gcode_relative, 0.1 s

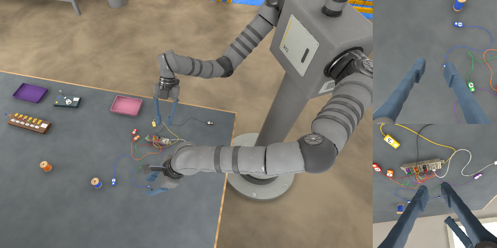R 648 6 114, 29 47 -83, -86 52 0, 24. L 766 259 116, 53 -14 -83, -27 -96 -1, 36. Camera 730 610 1016, -16 -52 -84, -95 31 -2

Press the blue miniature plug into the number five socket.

T1 G91 G1 X0.0 Y-0.1 Z0.0
T2 G91 G1 X6.0 Y-10.3 Z-18.9 A0.8 B2.3 C-2.7 S35.9
